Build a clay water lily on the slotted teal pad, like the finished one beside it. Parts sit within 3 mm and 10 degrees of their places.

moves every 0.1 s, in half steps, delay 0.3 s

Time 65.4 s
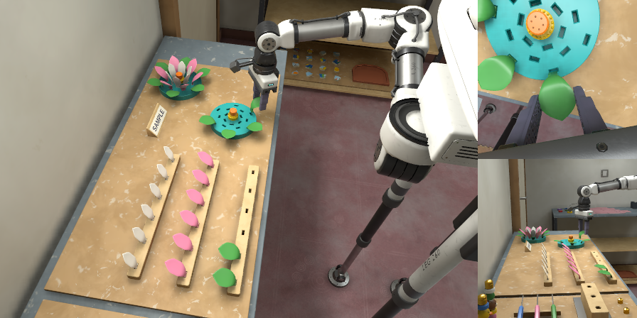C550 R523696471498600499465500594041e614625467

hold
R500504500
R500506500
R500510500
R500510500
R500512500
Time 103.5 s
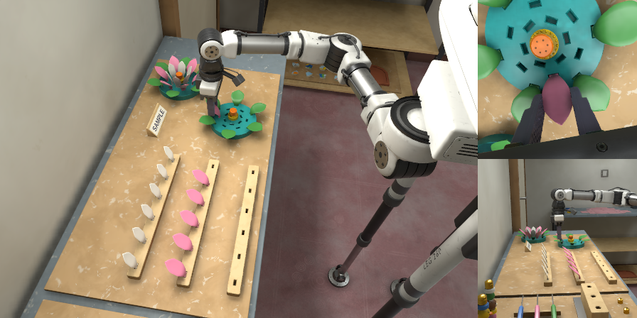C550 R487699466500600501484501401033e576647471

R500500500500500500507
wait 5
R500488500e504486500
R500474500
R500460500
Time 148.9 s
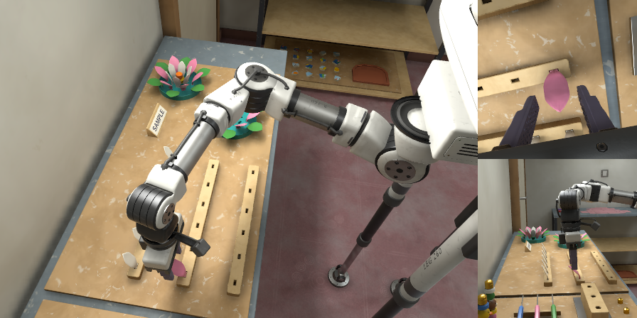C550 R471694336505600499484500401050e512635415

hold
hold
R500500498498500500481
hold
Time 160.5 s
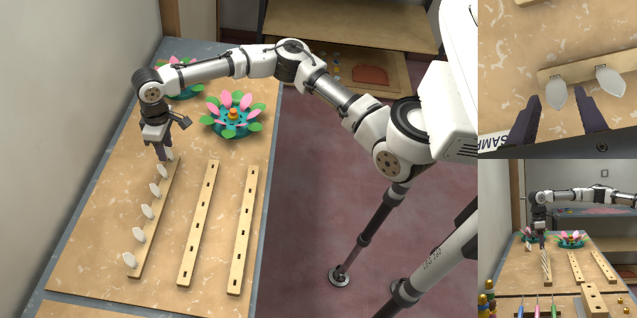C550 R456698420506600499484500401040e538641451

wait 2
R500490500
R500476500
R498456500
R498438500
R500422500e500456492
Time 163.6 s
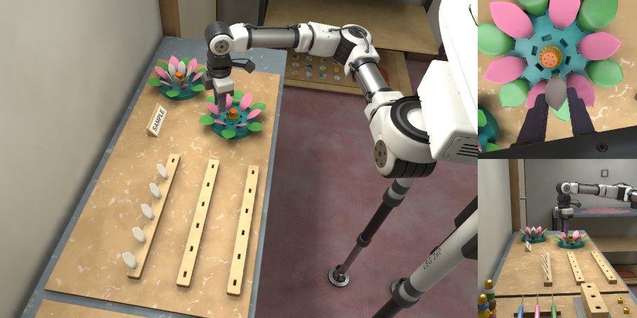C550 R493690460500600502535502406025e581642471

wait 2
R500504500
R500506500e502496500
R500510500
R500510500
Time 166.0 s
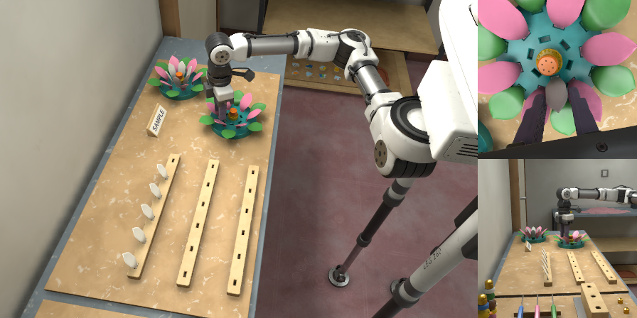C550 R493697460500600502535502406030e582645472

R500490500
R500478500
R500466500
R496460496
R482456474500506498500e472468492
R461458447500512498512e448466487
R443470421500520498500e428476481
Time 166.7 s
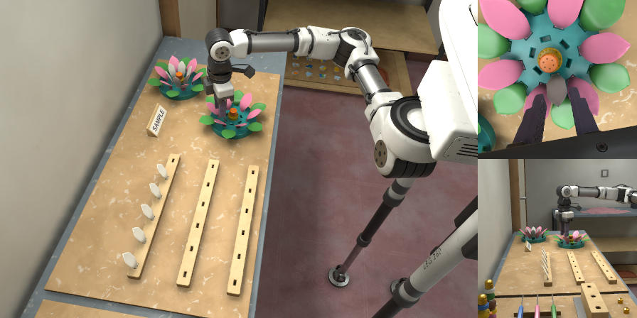C550 R493693460500600502535502406030e582643471

R431484405500526498500e410484473
R427494397500530496500e401488465
R424500395500532496500e399488457
R424502395500534498500
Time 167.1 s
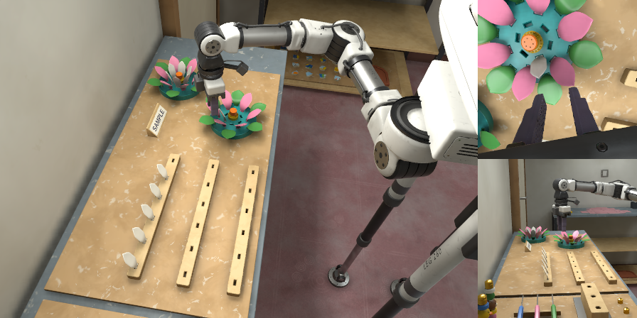C550 R486685450501600502527501404030e572637469

R424500395500532498500
R426504395500530498500
R429510399500526498500e413500435
R439524415500518500500e431504443
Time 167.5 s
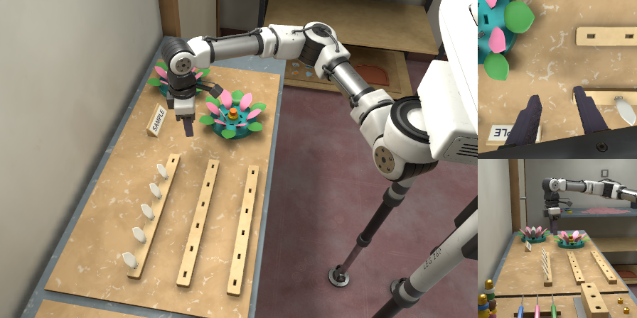C550 R471684429504600501505501400042e552635460

R453532437500512500500
R476528466
R490514488
hold
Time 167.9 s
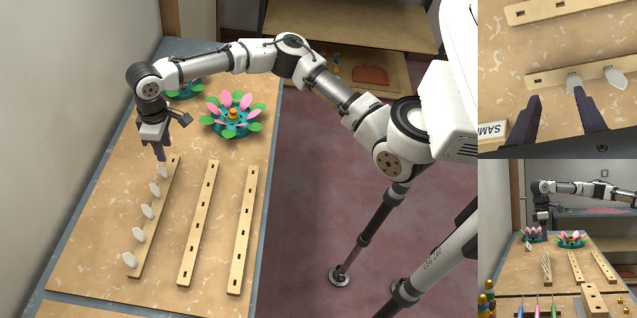C550 R456687408506600500487501401042e534635447

R500502500
hold
hold
R502514502
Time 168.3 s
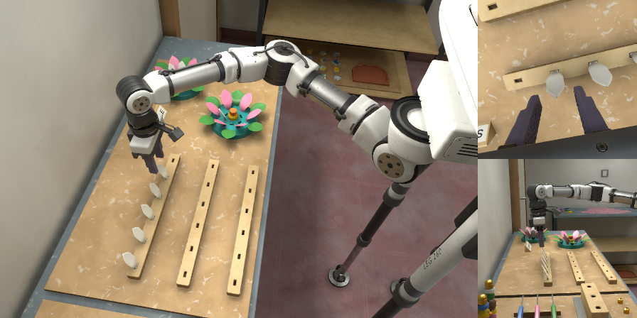C550 R453690404506600500484500401042e530638444

R502528504
R502534502
R502528500500500502500
R502518500
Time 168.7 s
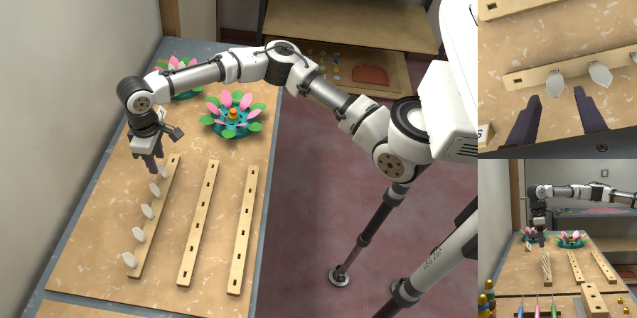C550 R453691404506600499484500401042e530638444

R500510502
R500504500
R500502500
R500500500500500500481
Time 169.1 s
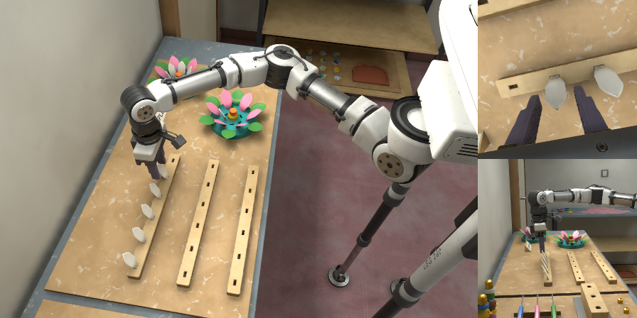C550 R454697404505600499484500401042e531642445

hold
hold
R500500500
hold
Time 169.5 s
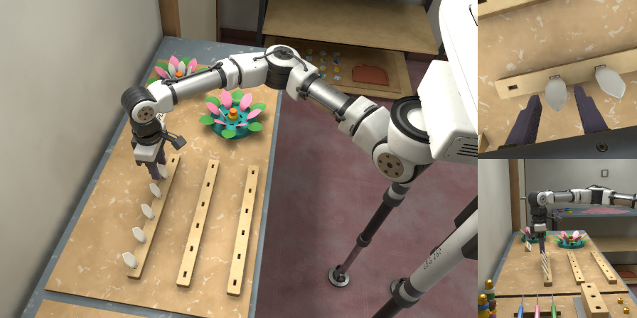C550 R454698404505600499484500401042e531642445

R500500500500500500496
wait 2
R500490500
R498476500e498482496
R498454500e500472496
R500438500e502468496
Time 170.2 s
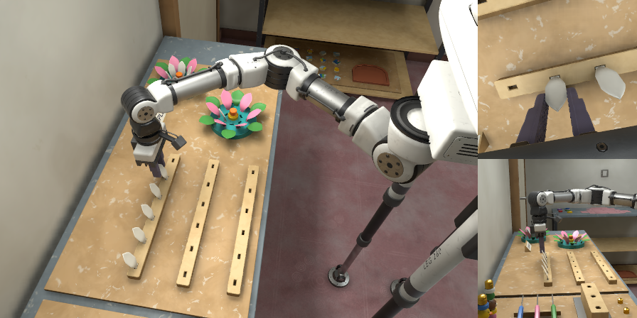C550 R454698404505600499484500401025e531642445

R500422500e502462494
R500420500e500460490
R500446500
R500480500
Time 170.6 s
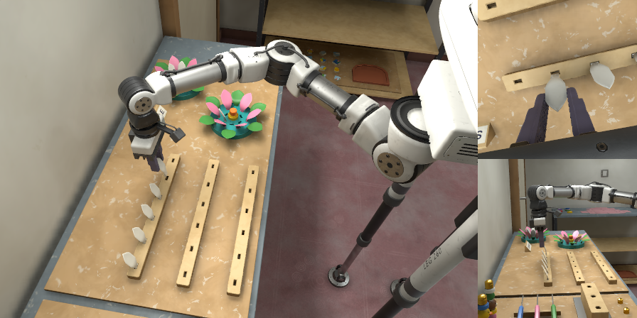C550 R453690404505600499484500401025e531637445

hold
hold
R516488514500488500500
R532474532500472500500
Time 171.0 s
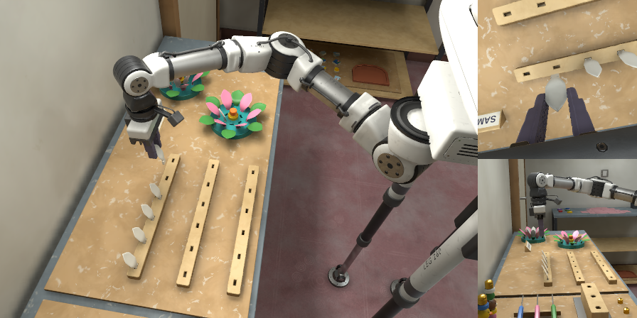C550 R453678405505600499484500401025e531632443

R559474559498450502500
R577484579498428502500e583496567
R589494593498410502500e605490573
R593496595498400502500e617484566
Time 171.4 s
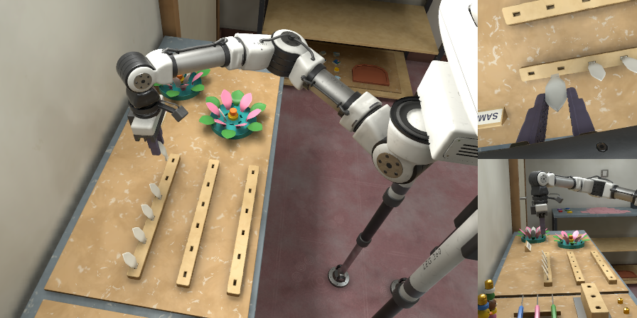C550 R456676407505600500493500400025e534631446

R595500595498396502500e619500560
R595500595496396502500e621520554
R593504593496402502500e621522544
R591510591496412502500e618504530
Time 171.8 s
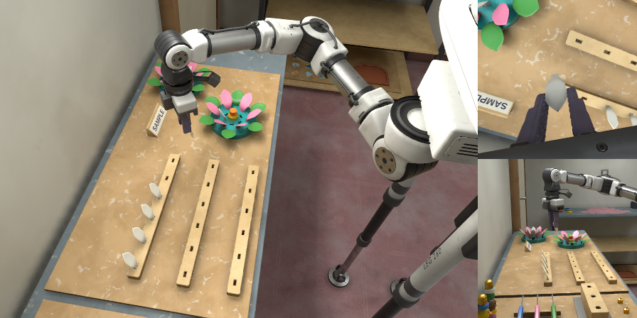C550 R473674425502600502550500413025e554629460

R579522577498434502500e602508521
R561536559498456500500e578524515
R534548534500478500500e542532509
R512554516e518530506
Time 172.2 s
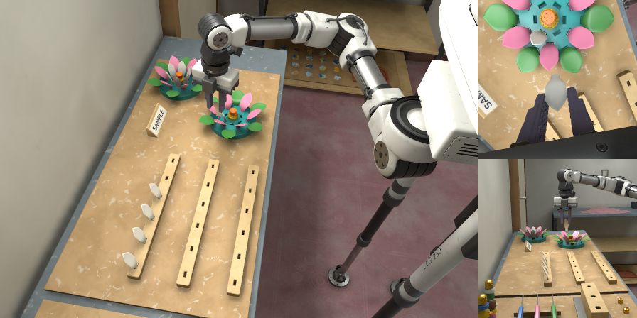C550 R492675444499600500593501464025e578632469

R502554504e506528504
R500548502e500522502
R500536502
R500522500
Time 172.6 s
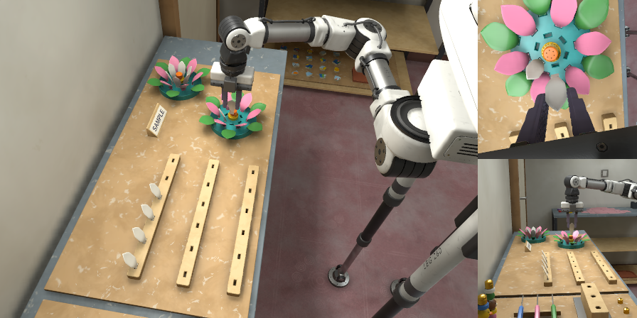C550 R501683453498600500599502484025e589637472

R500510500
hold
hold
hold
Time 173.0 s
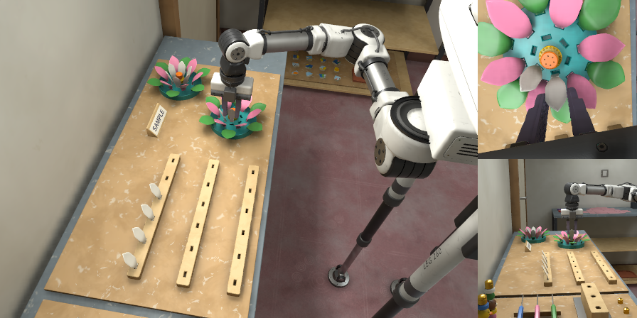C550 R501691453498600500599502484025e589641472

R500502500
R500504500
R500508500500498498500
R500510500
R500512500500500500500
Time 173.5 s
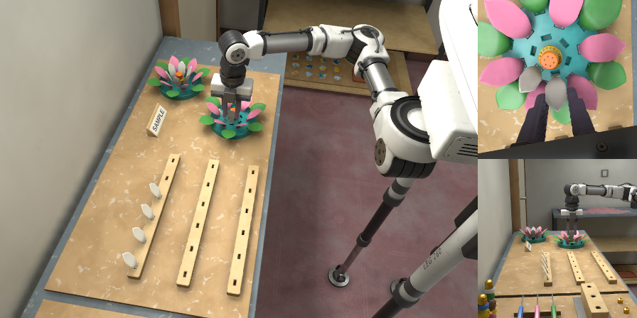C550 R501692453498600500599502484025e589642472

R500512502
R500512502
R500512500
R500510500
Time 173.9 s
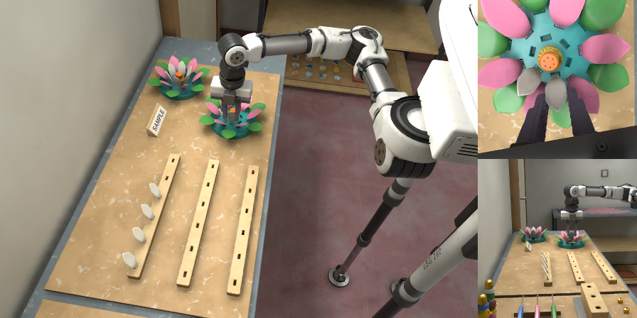C550 R501694453499600500599501484025e589643472

R500508500
R500506502
hold
R500502500
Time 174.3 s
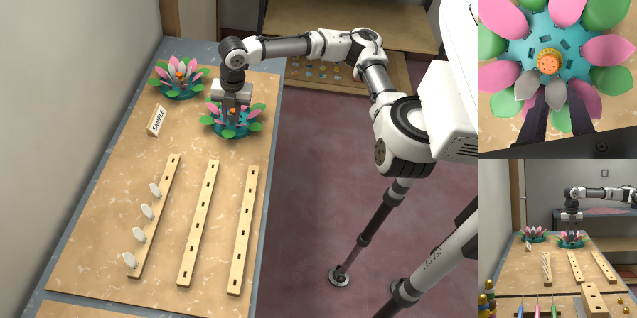C550 R501696453499600500599501484025e589644472

hold
hold
R500500500500500500510
R500500500500500500505
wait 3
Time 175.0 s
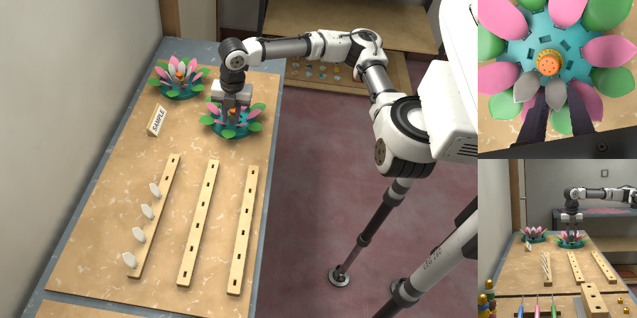C550 R501697453499600500599501484025e589645472

hold
hold
hold
hold
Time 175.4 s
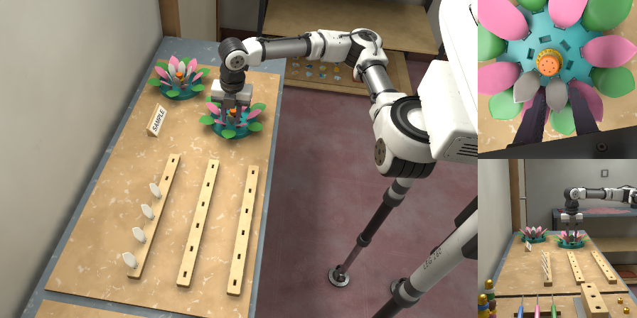C550 R501697453499600500599501484030e589645472

hold
R500488500
R500478500
R500466500e498476498
R496462496500502500500
R480456474500516500500
R459458449502532500512
R439470423502550498500e414466483
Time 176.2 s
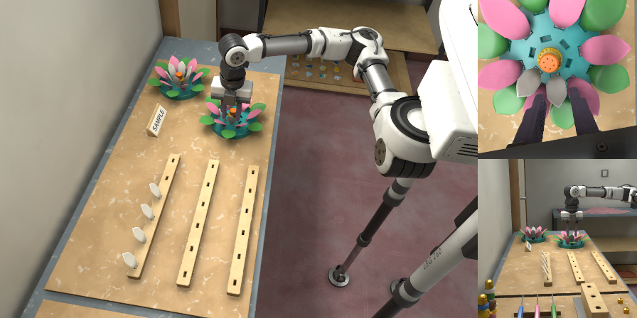C550 R501693453499600500599501484030e589642472

R425484407504564498500e398466475
R421494399504574498500e390472468
R421498399504580498500e389478460
R421500399502584498500e391480452
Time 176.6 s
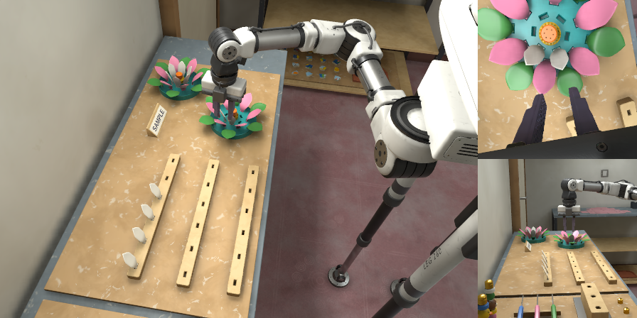C550 R494685444499600501593501464036e579636470

R421500397502584498500e391480442
R421500397502582498500e395486435
R421502397502580498500e401492429
R421504399500574498500e405498423
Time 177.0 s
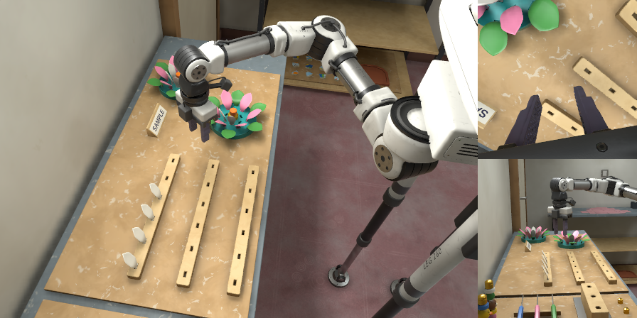C550 R477684423502600502561501421042e557631462

R423510403500566500500e413504421
R435522417500548500500e431510431
R451534437500532500500
R473530464500516500500
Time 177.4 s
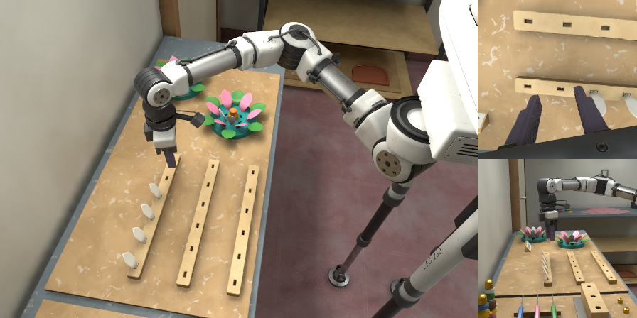C550 R461685402505600501510500400042e536629447

R490516488
hold
hold
hold
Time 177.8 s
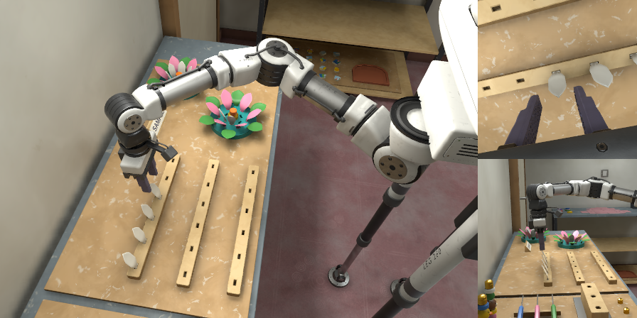C550 R451690388506600499484500401042e524632435

R502516502
R502528504500500502500
R502534502
R502528502
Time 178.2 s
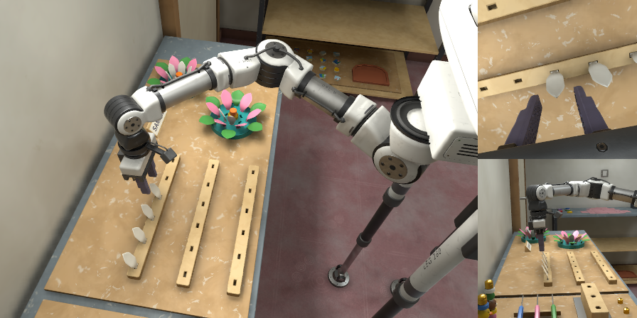C550 R451691388506600499484500401042e524632435

R502520500
R502512500
R500506500
hold
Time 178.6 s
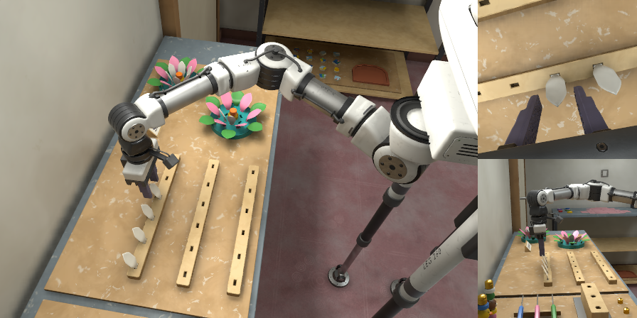C550 R451696388505600499484500401042e524635437

hold
R500500500500500500481
hold
hold
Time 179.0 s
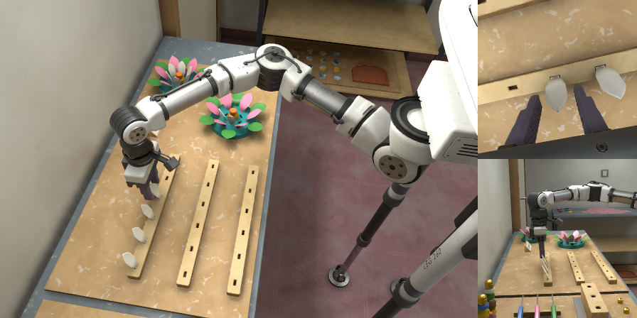C550 R451698389505600499484500401042e524636437

hold
hold
R500500500500500500496
hold
hold
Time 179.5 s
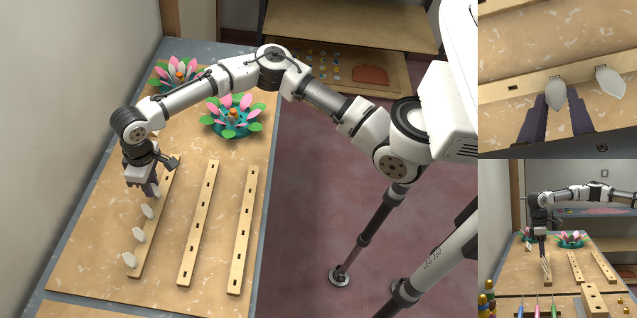C550 R451698389505600499484500401025e524636437

R500488500
R500476500e502482498
R500454500e502472496
R500438500e502468494
R498422500e504462492
R500420500e504460490
R500444500
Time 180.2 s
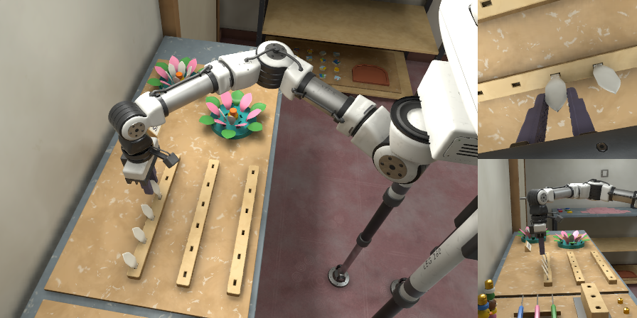C550 R451693389505600499484500401025e525633437

hold
hold
hold
R500500500
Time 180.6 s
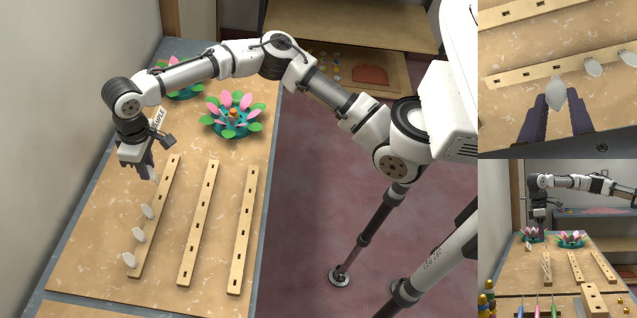C550 R451679389505600499484500401025e525626435

hold
R506494508500492500500
R518482520500480500500
R537474541498462500500
R557478563498440500500
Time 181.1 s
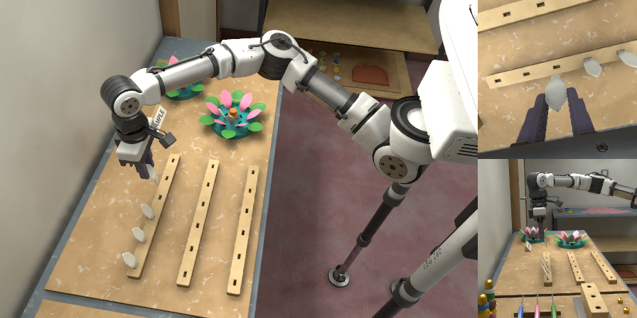C550 R451679389505600499484500401025e525626435

R571488581498420500500e571498571
R577496585500408500500e581502573
R575498583498402502500e581510567
R573500581498400500500e585520563
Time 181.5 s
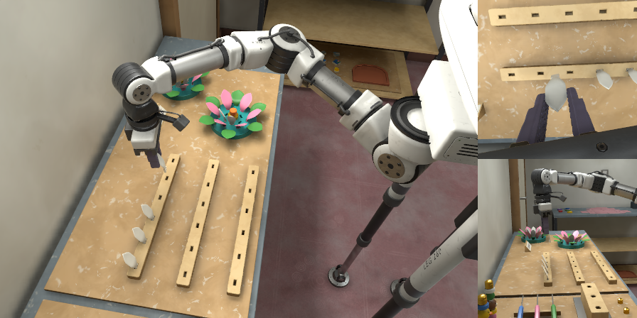C550 R458675396505600500510500400025e532625442

R569500579498398500500e585524557
R569500575498398500500e585526551
R567500575498398500500e593506543
R569500577498398500500e597496535
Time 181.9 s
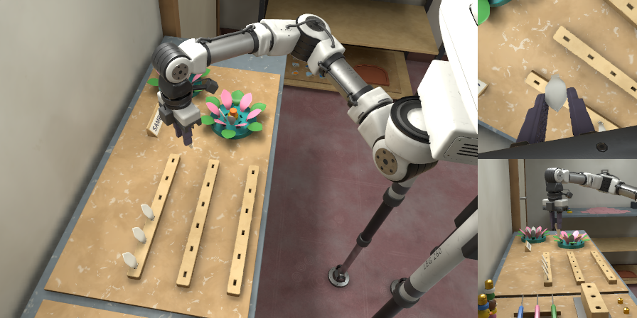C550 R473674414502600502570500428025e549627457

R571500577496398500500e598512533
R573500579496400500500e598514527
R575504585496402500500e604502519
R579506587498406500500e604512515
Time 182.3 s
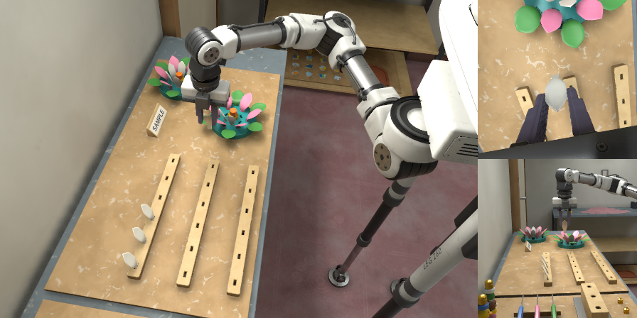C550 R487674429499600503600501492025e568630466

R573516579498422500500e590528511
R559530563498444500500
R539542543500468498500
R516550522500486498500
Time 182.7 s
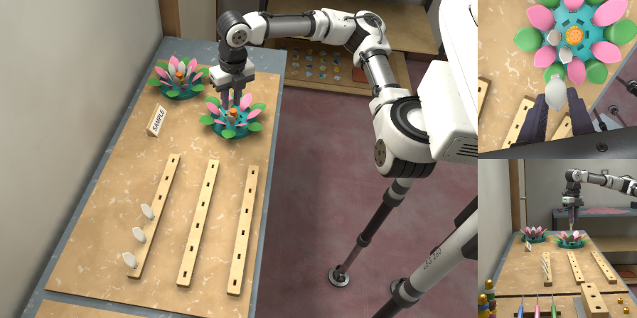C550 R503674447498600500582501557025e589632471

R502554506
R496554502e500524502
R498542500e504518502
R498528500e504512500
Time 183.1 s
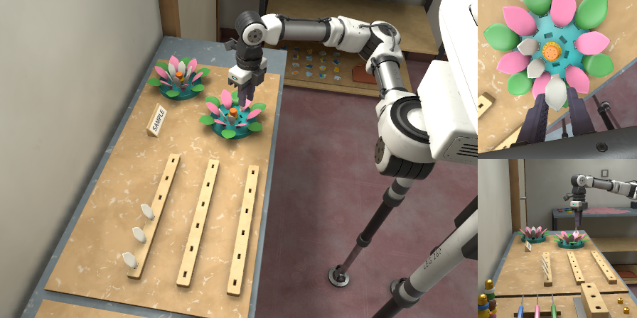C550 R511682456499600499564501577025e599640472

R500516500
hold
hold
hold
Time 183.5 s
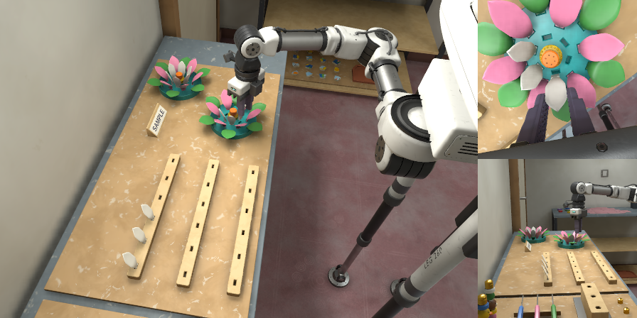C550 R511691457499600499563501577025e599644472

hold
R498502500
R500504500500500502500
R500508500
R500510500
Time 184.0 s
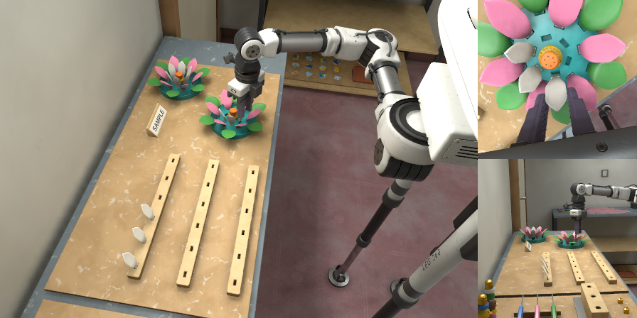C550 R511692457499600499563501577025e600644472

R500512500
R500512500
R500512502
R498512502
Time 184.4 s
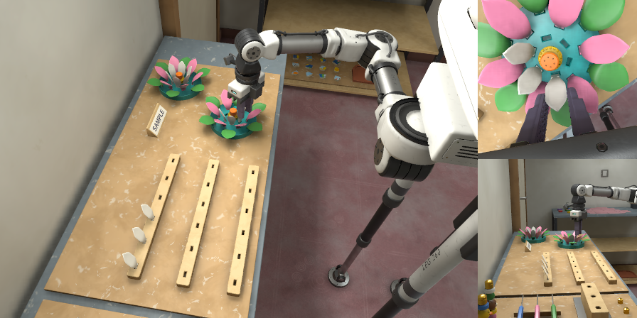C550 R511693457498600499563502577025e600645472

R498512500
R500510500
R500506500
R500504500
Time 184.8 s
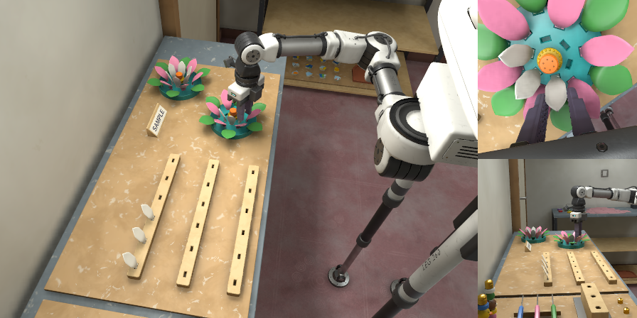C550 R511696457498600499563502577025e600647472

hold
hold
hold
R500500500500500500510
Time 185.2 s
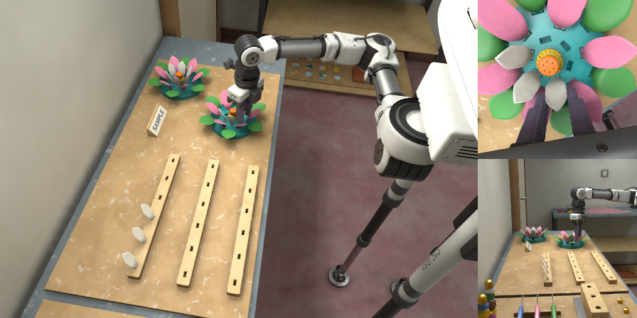C550 R511697457498600499563502577025e600648472

R500500500500500500505
hold
hold
hold
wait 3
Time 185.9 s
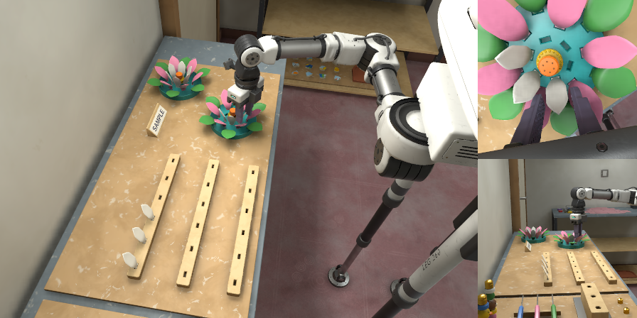C550 R511697457498600499563502577030e600648472

R500488500
R500476500
R500466500
R496462496500502500500e492472498
R480458474500518500500
R461458449502540500512
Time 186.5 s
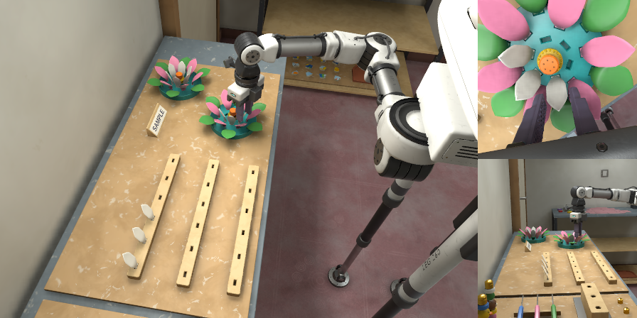C550 R511695457498600499563502577030e600647472

R441468423502562500500
R431484409502576500500e406464489
R425494401504588500500e394460482
R425498399504594500500e390462474
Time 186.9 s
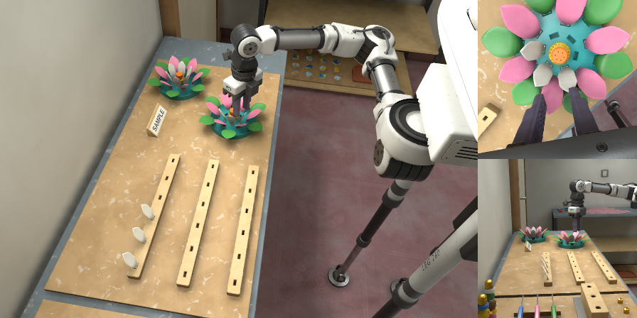C550 R507687452498600500573502568030e595641472

R425500399502600500500e389468466
R425502401502604500500e391470458
R427500403502606500500e393472450
R429498403504604500500e397474443
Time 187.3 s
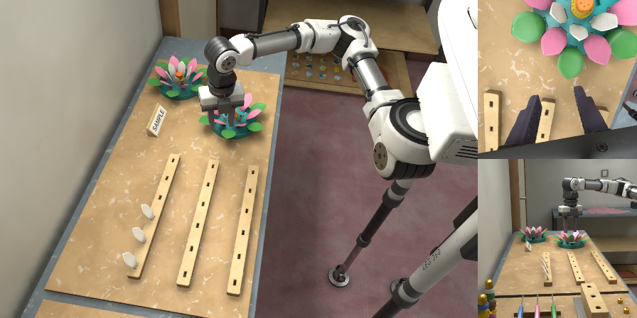C550 R492684432499600503599501516042e574633469

R427500403504604500500e399478435
R425500399502604500500e401484427
R425500399500600500500e407486421
R425500397500596500500
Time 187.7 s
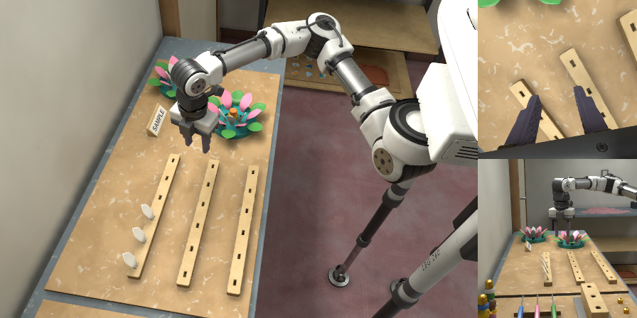C550 R477684412502600504584501446042e552627458

R427504399502588500500
R429510403500576500500e425508413
R439524419500556500500e439512423
R453534437500538500500
